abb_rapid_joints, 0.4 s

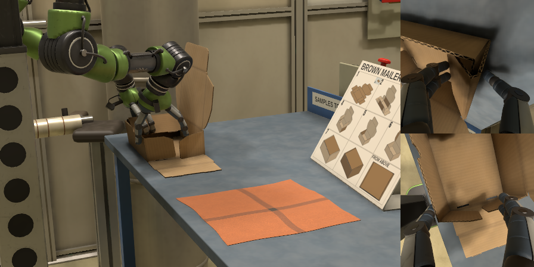R joints -27 -17 103 33 -101 33, 294 -18 77, 21 31 -93, 97 -22 15, 116, tips 0 -66 148, 12 66 149, -12 67 148. L joints -2 -31 106 -21 -62 -74, 312 197 38, 29 -37 -88, 5 93 -37, 59, tips 0 37 145, 12 -40 146, -12 -38 147. Torso joints 784. Base. Camera -243 -1759 536, 34 91 -25, 93 -36 -4
T_ROB_R: MoveAbsJ [-26.9,-17.2,103.1,33.3,-100.6,32.8], vmax, fine, tool0;
T_ROB_R: g_MoveTo 115.8;
T_ROB_R: Set_thumb [0.0,-66.5,147.7];
T_ROB_R: Set_index [11.5,65.7,149.1];
T_ROB_R: Set_middle [-11.5,67.2,147.7];
T_ROB_L: MoveAbsJ [-2.3,-30.5,106.1,-21.3,-62.4,-73.7], vmax, fine, tool0;
T_ROB_L: g_MoveTo 59.2;
T_ROB_L: Set_thumb [0.0,36.9,145.0];
T_ROB_L: Set_index [11.5,-40.5,146.4];
T_ROB_L: Set_middle [-11.5,-38.2,146.9];
Set_torso [783.7];
Set_base [0.0,0.0,0.0];

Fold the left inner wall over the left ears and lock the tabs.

T_ROB_R: MoveAbsJ [-26.8,-17.0,102.9,33.5,-100.7,32.7], vmax, fine, tool0;
T_ROB_R: g_MoveTo 112.1;
T_ROB_R: Set_thumb [0.0,-64.7,147.8];
T_ROB_R: Set_index [11.5,64.7,148.0];
T_ROB_R: Set_middle [-11.5,65.2,148.3];
T_ROB_L: MoveAbsJ [0.2,-30.4,105.7,-18.5,-61.1,-76.7], vmax, fine, tool0;
T_ROB_L: g_MoveTo 38.7;
T_ROB_L: Set_thumb [0.0,29.2,145.2];
T_ROB_L: Set_index [11.5,-35.0,146.5];
T_ROB_L: Set_middle [-11.5,-31.3,146.6];
